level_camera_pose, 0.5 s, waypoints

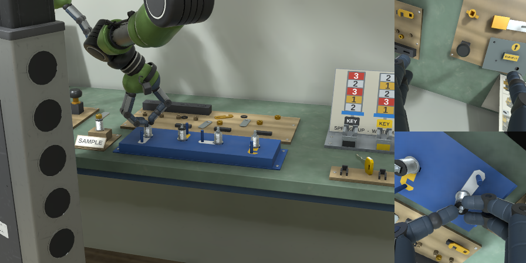R -128 500 1377, 10 99 4, -93 10 -35, 5, tips 0 -11 129, 12 10 130, -12 11 130. L -368 337 1613, 14 99 -2, -98 15 10, 126, tips 0 75 145, 12 -74 147, -12 -74 147. Base. Camera 552, -1 35 94, 100 1 0
R468625594510599504407510465005t500500500i500500500m500500500 L408584653514599498402515510126t500500500i500500500m500500500 B500500500

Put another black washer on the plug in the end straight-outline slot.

R468627594510599504407510465000t500505497i500496498m500495498
